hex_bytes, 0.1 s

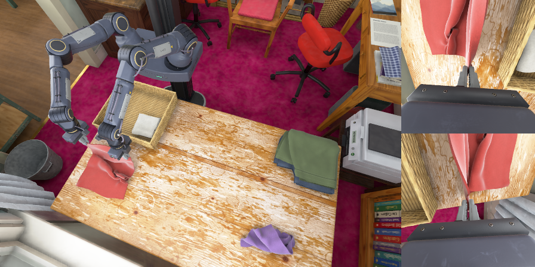R -639 928 381, -7 98 -17, -33 -18 -93, 5. L -410 928 301, -6 98 -17, 33 17 93, 4. Base. Camera 1837, -4 91 41, 100 4 0

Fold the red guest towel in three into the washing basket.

7F982674E7E88047FFF0A8077DB74E8317F880EFFF800800800
